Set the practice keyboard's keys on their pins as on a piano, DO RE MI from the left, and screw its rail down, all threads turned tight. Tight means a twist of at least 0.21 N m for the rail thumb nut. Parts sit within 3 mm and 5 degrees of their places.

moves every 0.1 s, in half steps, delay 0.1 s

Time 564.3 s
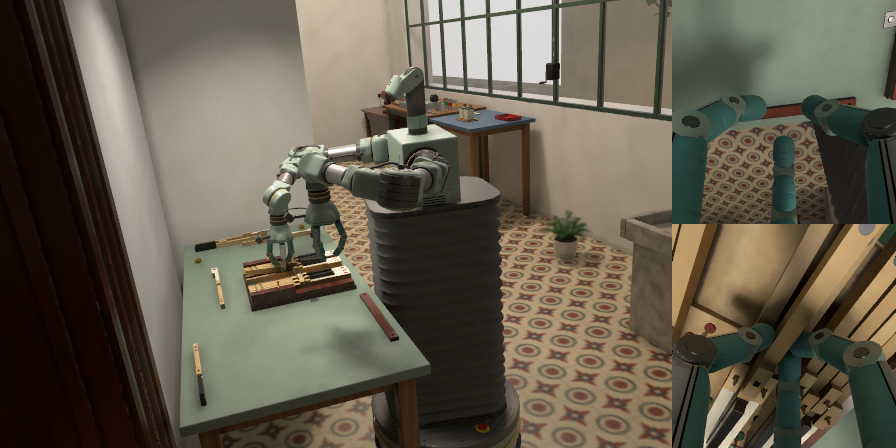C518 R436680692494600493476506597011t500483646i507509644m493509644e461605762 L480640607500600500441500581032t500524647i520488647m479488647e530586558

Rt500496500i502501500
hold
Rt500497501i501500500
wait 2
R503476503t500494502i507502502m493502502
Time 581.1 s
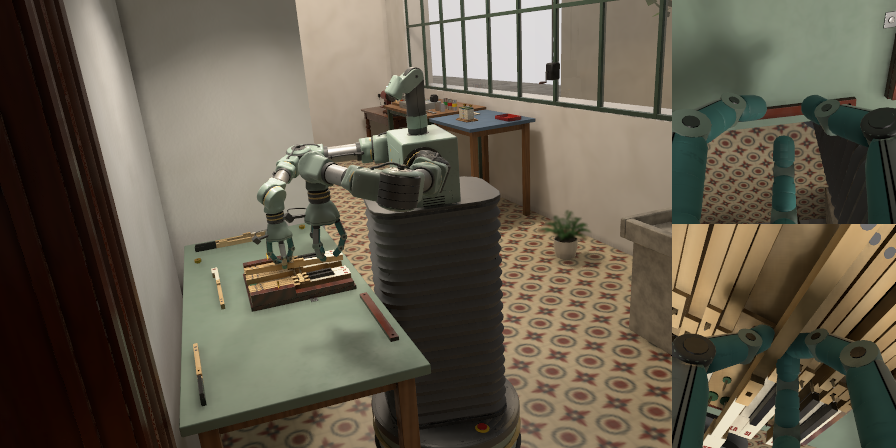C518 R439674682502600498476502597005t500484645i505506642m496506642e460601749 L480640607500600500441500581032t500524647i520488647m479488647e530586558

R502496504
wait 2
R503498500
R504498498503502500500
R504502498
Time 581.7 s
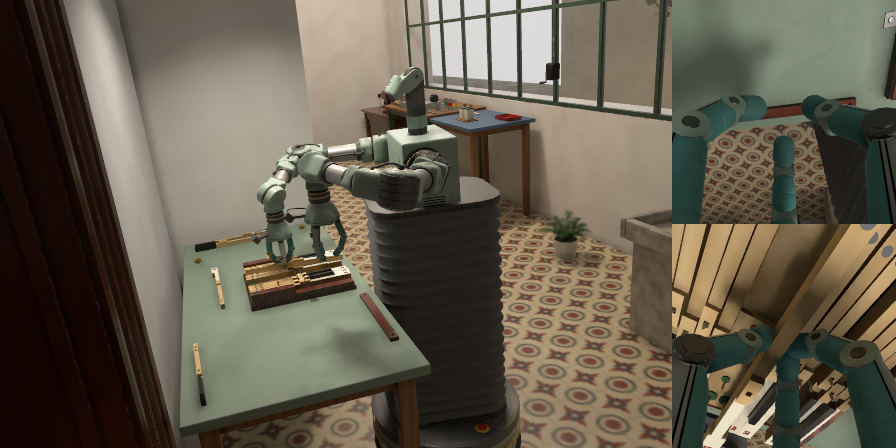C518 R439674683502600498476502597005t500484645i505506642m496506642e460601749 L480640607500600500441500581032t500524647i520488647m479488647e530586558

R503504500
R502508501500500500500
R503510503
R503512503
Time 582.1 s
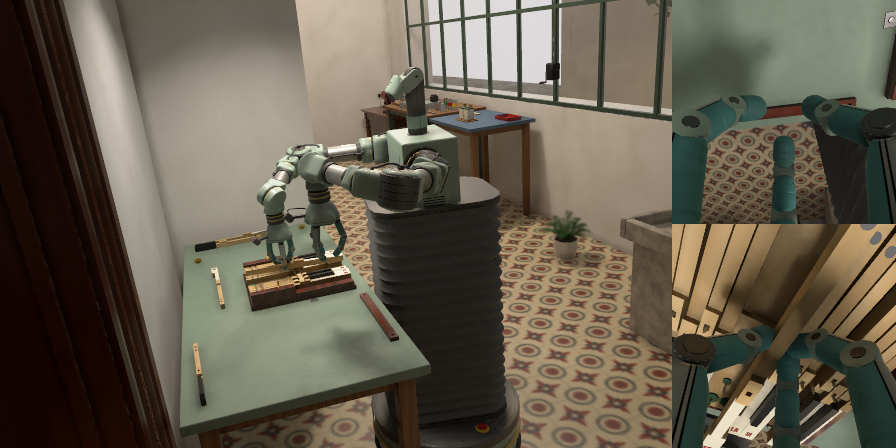C518 R439675682502600500477501597005t500484645i505506642m496506642e460601748 L480640607500600500441500581032t500524647i520488647m479488647e530586558

R503512503499500502500
R502512501
R502512501
R502512501
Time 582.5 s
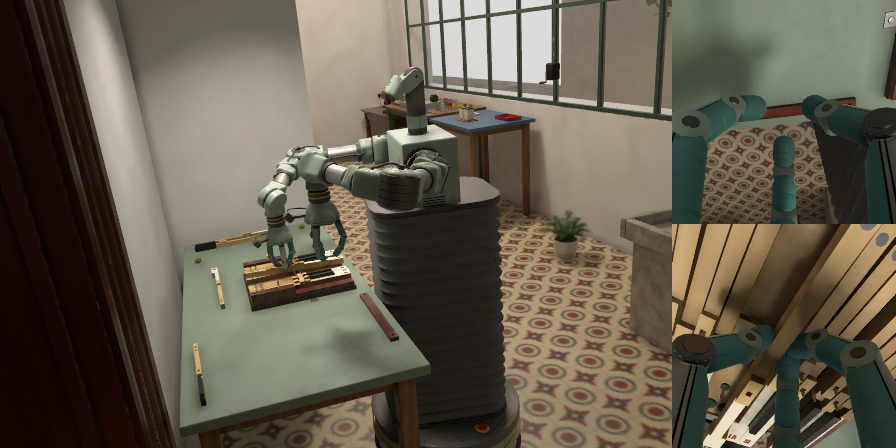C518 R439678682502600499477501597005t500484645i505506642m496506642e460603748 L480640607500600500441500581032t500524647i520488647m479488647e530586558

R503512503
R503510503
R503510503
hold
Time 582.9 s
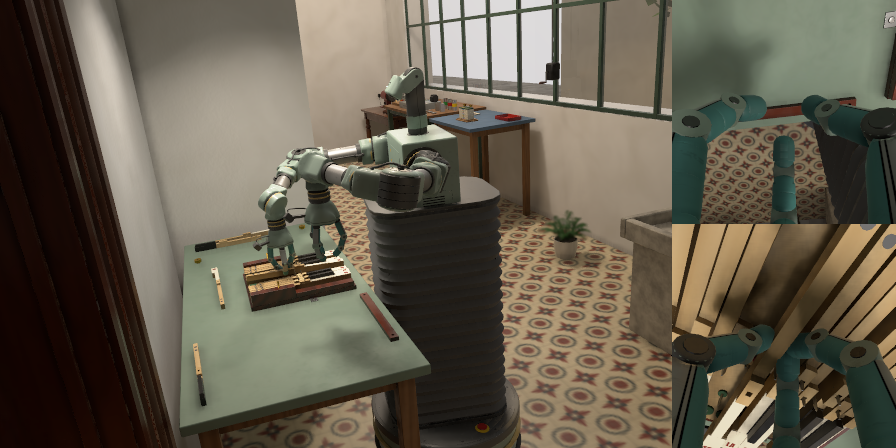C518 R439680682502600499477501597005t500484645i505506642m496506642e460604748 L480640607500600500441500581032t500524647i520488647m479488647e530586558

hold
R502498501
hold
hold
hold
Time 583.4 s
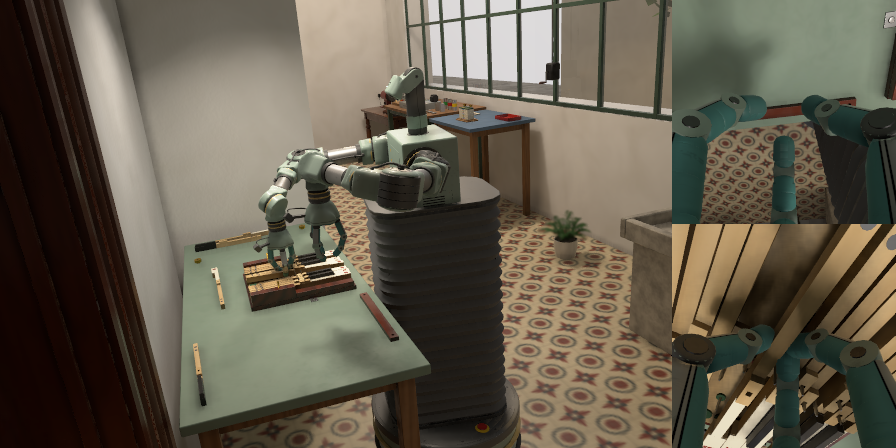C518 R439681682502600499477501597005t500484645i505506642m496506642e460605748 L480640607500600500441500581032t500524647i520488647m479488647e530586558

Rt500514493i487491490m513491490
Rt500501500i499500500m501500500
Rt500498500i501501500m499501500
Rt500497500i502501500m498501500
hold
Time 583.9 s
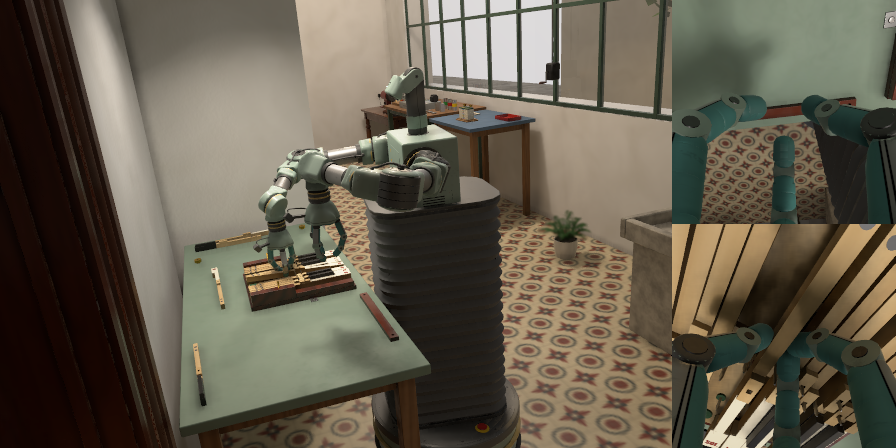C518 R439681682502600499477501597010t500481646i507508643m494508643e460605748 L480640607500600500441500581032t500524647i520488647m479488647e530586558

hold
Ri504502501m496502501
Ri507502502m493502502
Rt500499501i508502503m491502503
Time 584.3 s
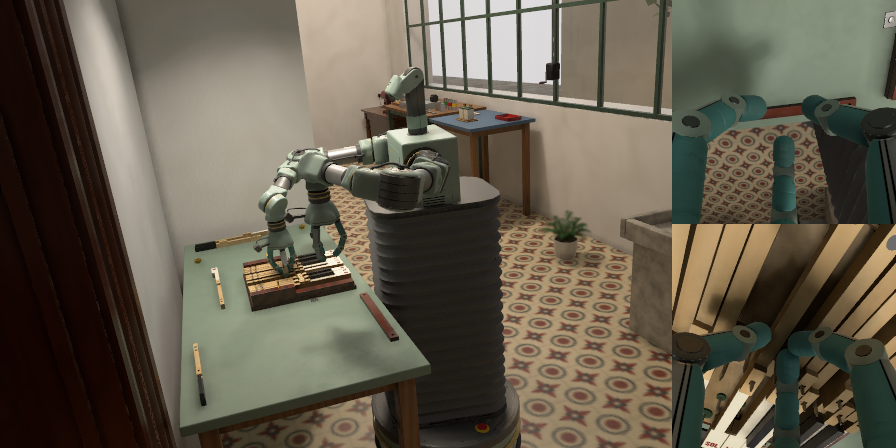C518 R439681682502600499477501597014t500480645i510508643m491509643e460605748 L480640607500600500441500581032t500524647i520488647m479488647e530586558

Ri507502503m492502503
Rt500499501m495501502
Ri505502501
Ri503502501m497500501
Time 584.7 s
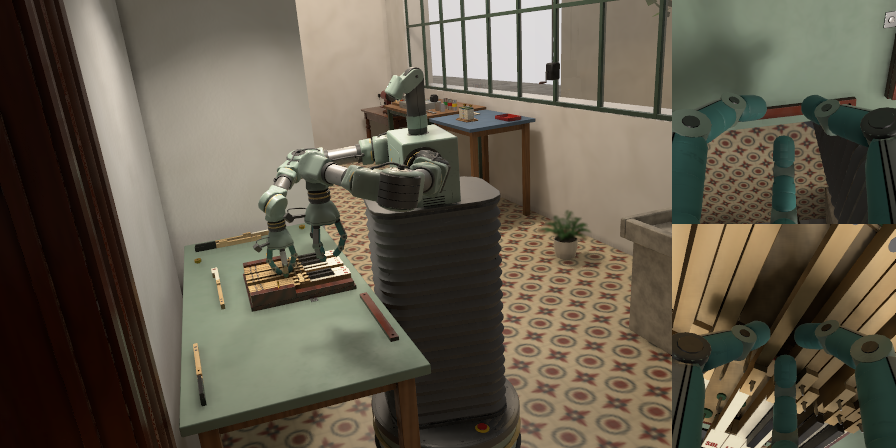C518 R439681682502600499477501597023t500479646i516510646m484510646e460605748 L480640607500600500441500581032t500524647i520488647m479488647e530586558

hold
Rm497501501
hold
Rm496501501
R503500503
Ri500501500
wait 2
R505460504m495501502
R503422503
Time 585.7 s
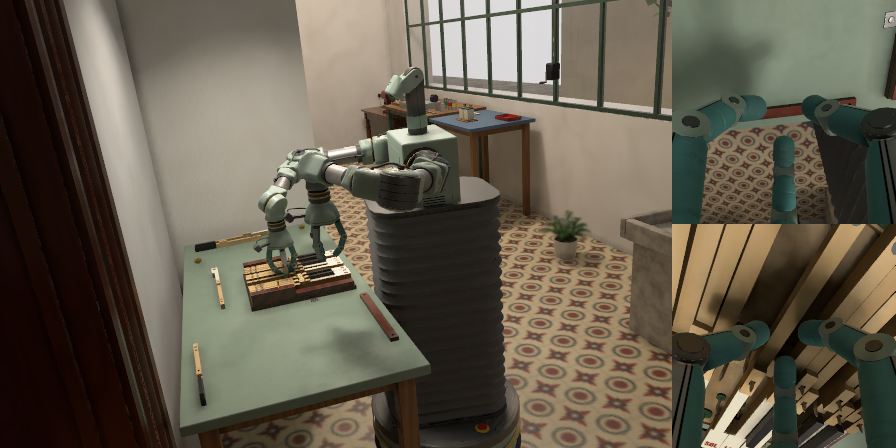C518 R439681682502600499477501597025t500479647i518510646m484511646e460605748 L480640607500600500441500581032t500524647i520488647m479488647e530586558

R503394503i499501500
R503400503m500499500
R503430503i500499500m502499499
Ri501499500
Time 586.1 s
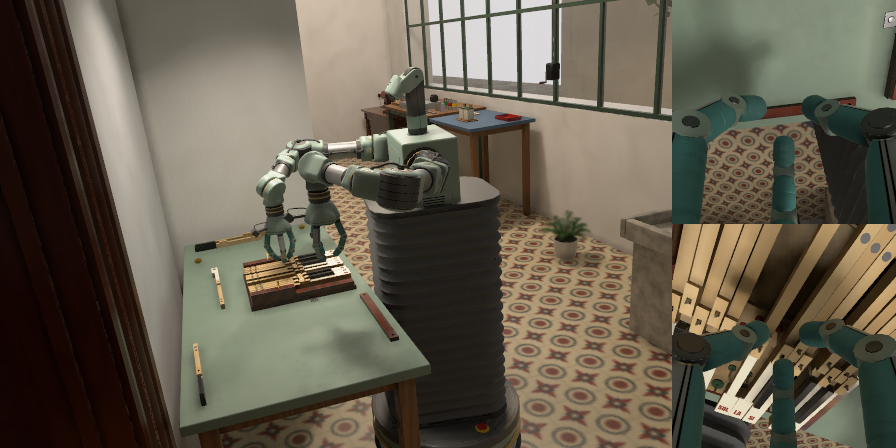C518 R439666682501600499477501597028t500479647i518511646m479511647e460596749 L480640607500600500441500581032t500524647i520488647m479488647e530586558

hold
Rm501500500
hold
hold
B500500502
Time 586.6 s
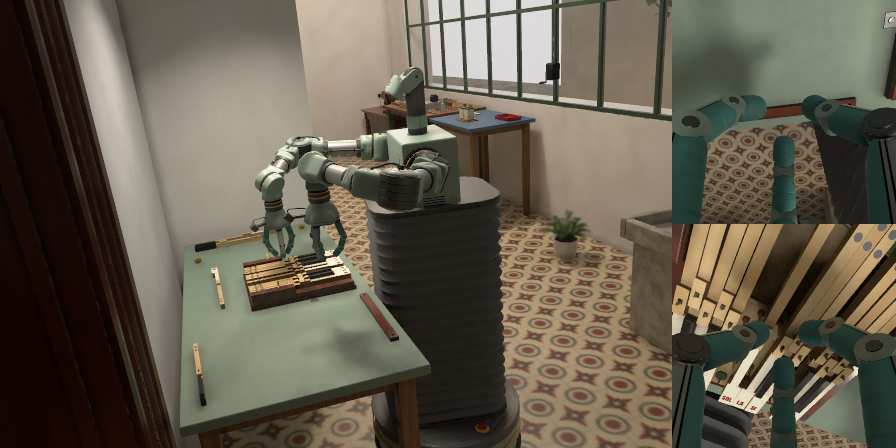C518 R439664682502600499477501597026t500479647i519510646m481511647e461593749 L480640607500600500441500581032t500524647i520488647m479488647e529586558

B500501509
B500502519
B500503530
B500503539
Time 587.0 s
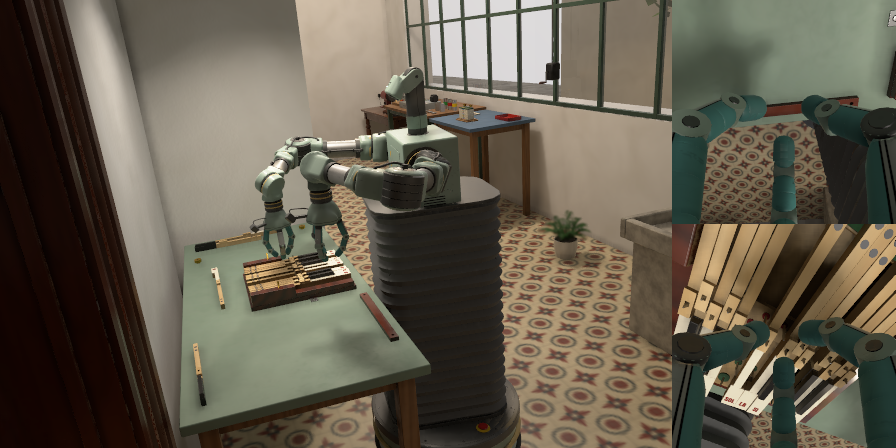C518 R439664679502600499475502597026t500479647i519510646m481511647e459593746 L482640605500600500440500580032t500524647i520488647m479488647e533586556

B499504548
B499505557
B499506565
B500506571
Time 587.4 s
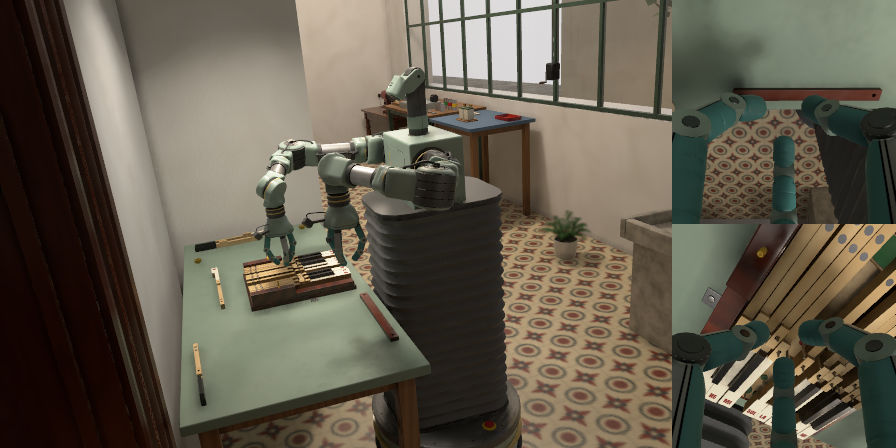C518 R444664658502600499460501592026t500479647i519510646m481511647e453593724 L498640591500600500428500569032t500524647i520488647m479488647e559586551

B499506577
B499507581
B499507584
B499507585
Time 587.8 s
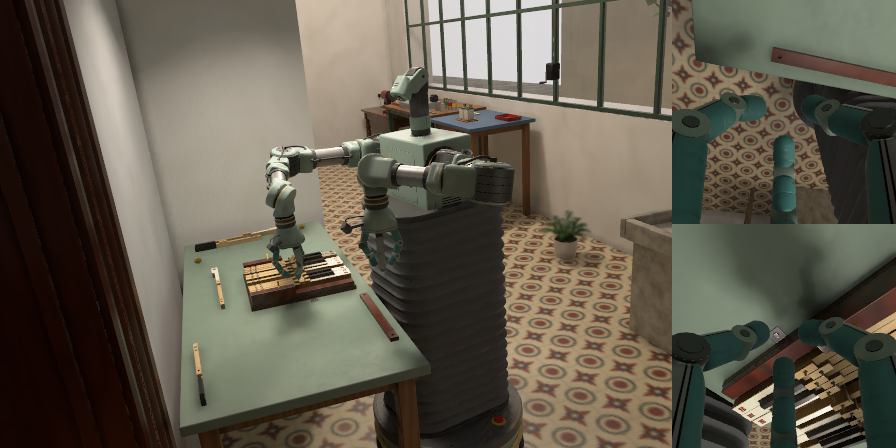C518 R454664633502600500443501582026t500479647i519510646m481511647e450593703 L520640578500600500416500554032t500524647i520488647m479488647e584586550

B499507586
B499507585
B500507583
B499507579
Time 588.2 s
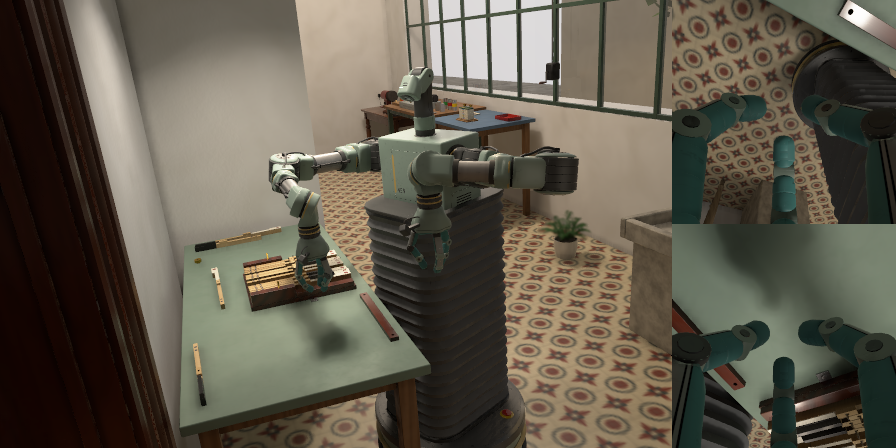C518 R474664605502600500425501566026t500479647i519510646m481511647e453593672 L551640568500600500405500533032t500524647i520488647m479488647e620586555

B499507574
B499506568
B500505562
B500504554
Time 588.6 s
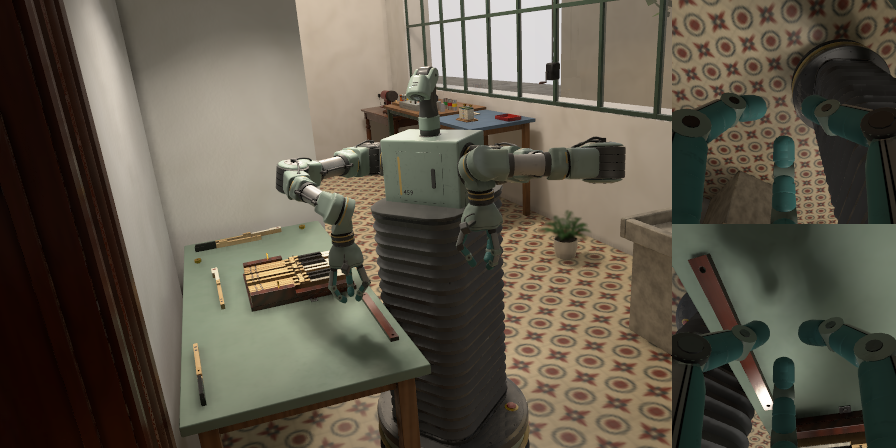C518 R496664585502600501413501549026t500479647i519510646m481511647e462593646 L580640565500600500401500512032t500524647i520488647m479488647e649586567

B500504545
B500503535
B500502525
B500501515
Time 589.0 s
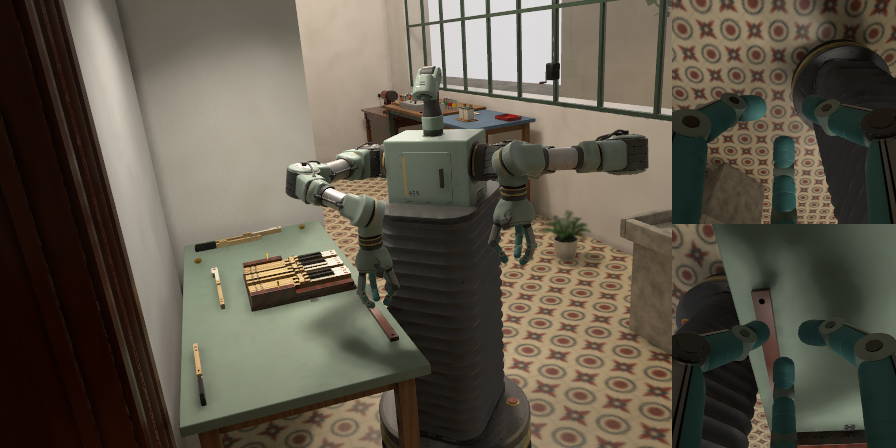C518 R512664575502600501407501537026t500479647i519510646m481511647e470593631 L597640566500600500400500498032t500524647i520488647m479488647e666586578

B501501507
B508504510
B519509521
B531515535
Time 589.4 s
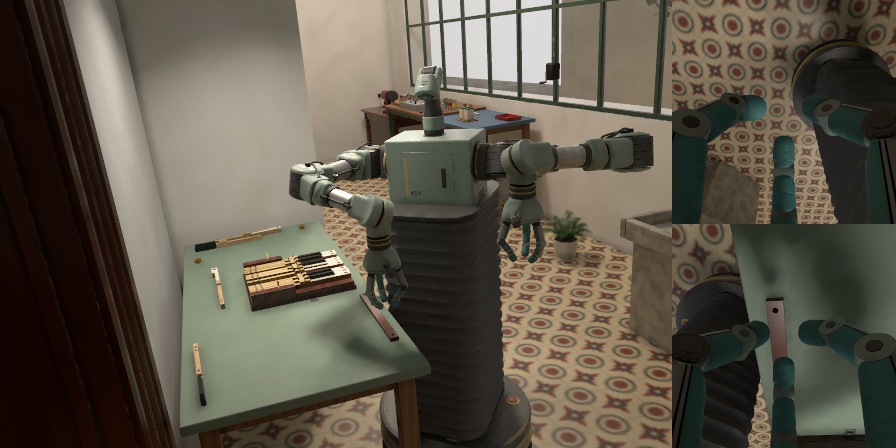C518 R516663573502600501406501534026t500479647i519510646m481511647e472593626 L602639567500600500400500495032t500524647i520488647m479488647e670586580

B540520546
B546524554
B549526558
R503494505499500502500 B549526557
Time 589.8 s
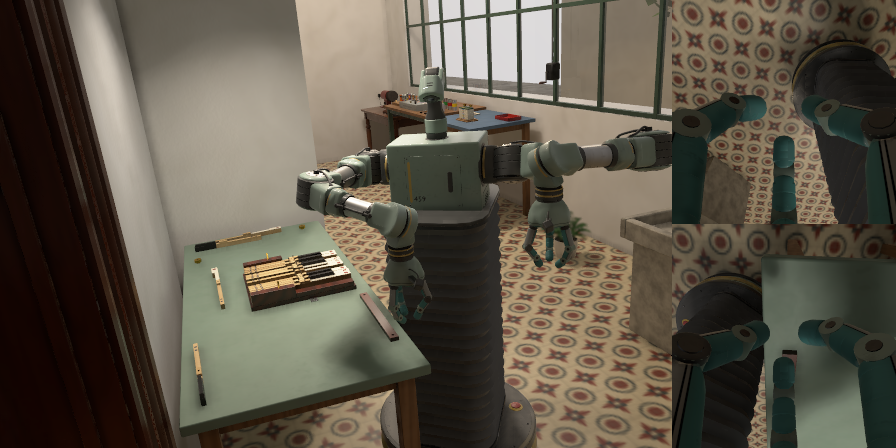C518 R530664549502600501402502522026t500479647i519510646m481511647e480594598 L615640553500600500401500483032t500524647i520488647m479488647e682586576

B546524554
B540520547
B531516538
B521511525
